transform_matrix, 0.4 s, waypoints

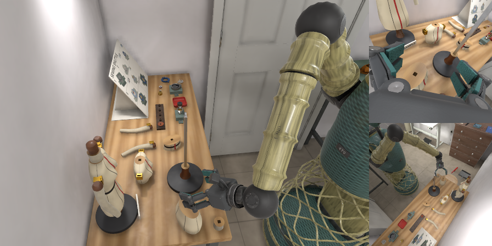R 805 18 943, 53 -67 -52, -81 -58 -9, 109. Base. Camera 953 426 1614, -20 -71 -67, -96 27 0
matrix: 0.244 -0.813 0.529 0.805 -0.471 -0.576 -0.668 0.018 0.848 -0.086 -0.524 0.943; gripper: 0.109
base: 0.000 0.000 0.000

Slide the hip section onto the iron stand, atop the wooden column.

matrix: 0.414 -0.697 0.585 0.822 -0.410 -0.717 -0.564 0.049 0.812 -0.007 -0.583 0.919; gripper: 0.112
